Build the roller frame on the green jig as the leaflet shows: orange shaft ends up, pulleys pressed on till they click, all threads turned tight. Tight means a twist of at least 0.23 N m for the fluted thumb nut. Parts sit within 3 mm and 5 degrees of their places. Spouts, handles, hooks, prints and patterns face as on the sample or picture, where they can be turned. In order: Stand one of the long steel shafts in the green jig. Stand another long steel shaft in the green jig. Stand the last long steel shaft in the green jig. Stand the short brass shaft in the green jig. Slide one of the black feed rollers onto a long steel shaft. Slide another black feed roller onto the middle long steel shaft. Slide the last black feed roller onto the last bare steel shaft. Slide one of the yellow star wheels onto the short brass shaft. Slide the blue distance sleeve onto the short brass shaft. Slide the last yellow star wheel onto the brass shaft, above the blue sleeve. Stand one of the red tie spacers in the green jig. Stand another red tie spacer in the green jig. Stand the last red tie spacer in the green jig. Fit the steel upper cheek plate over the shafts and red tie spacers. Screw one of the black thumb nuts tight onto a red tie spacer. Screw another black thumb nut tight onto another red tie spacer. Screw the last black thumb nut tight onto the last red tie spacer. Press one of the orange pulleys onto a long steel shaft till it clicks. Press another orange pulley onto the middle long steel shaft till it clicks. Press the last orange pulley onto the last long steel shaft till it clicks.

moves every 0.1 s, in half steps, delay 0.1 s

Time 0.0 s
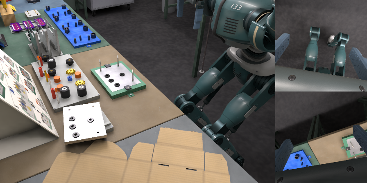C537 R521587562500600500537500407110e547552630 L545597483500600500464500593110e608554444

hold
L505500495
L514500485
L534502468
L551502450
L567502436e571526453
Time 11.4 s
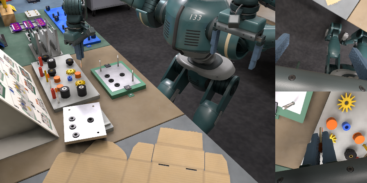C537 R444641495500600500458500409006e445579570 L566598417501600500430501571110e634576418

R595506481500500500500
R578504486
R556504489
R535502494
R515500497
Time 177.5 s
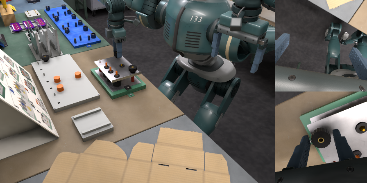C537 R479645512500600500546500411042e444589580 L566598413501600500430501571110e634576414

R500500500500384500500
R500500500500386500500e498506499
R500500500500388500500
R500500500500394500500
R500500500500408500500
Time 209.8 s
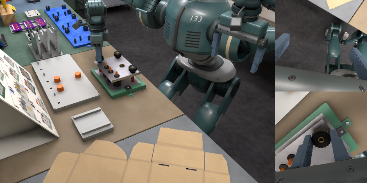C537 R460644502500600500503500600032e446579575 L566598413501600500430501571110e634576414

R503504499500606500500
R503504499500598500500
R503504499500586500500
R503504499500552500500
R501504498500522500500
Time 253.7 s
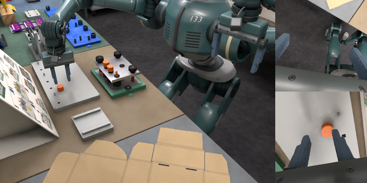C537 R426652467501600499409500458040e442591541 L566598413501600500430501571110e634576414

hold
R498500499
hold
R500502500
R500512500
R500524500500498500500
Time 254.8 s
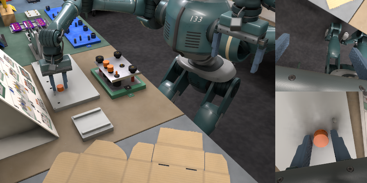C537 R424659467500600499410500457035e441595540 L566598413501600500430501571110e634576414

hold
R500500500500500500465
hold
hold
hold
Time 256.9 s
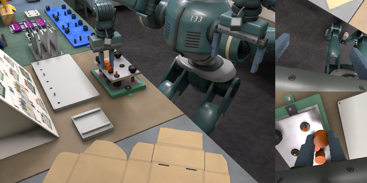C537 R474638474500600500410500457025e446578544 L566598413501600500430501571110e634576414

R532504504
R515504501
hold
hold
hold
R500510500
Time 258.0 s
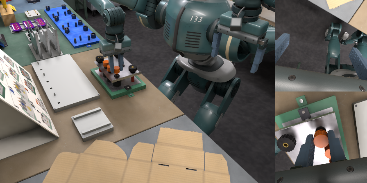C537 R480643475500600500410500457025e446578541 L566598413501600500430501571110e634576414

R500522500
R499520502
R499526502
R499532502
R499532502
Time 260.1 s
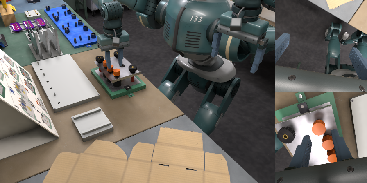C537 R478637478500600500410500457042e446577544 L566598413501600500430501571110e634576414

R444468577
R443470579500500500505
R444472577
R444472574502500501504e509516584
R449474568
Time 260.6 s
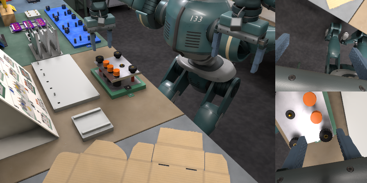C537 R463628497501600499410500457058e444580568 L566598413501600500430501571110e634576414

R458478557
R472486539
R482492524
R492496511
hold
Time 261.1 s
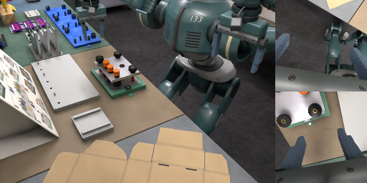C537 R455624508500600500410500457058e447584582 L566598413501600500430501571110e634576414

hold
hold
hold
hold
hold
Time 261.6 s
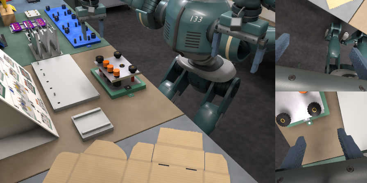C537 R455624509500600500410500457058e447585582 L566598413501600500430501571110e634576414

hold
hold
hold
hold
hold
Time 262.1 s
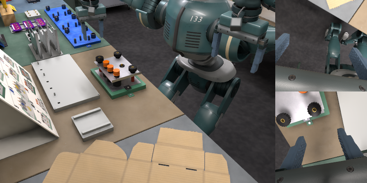C537 R455624509500600500410500457058e447585582 L566598413501600500430501571110e634576414

done
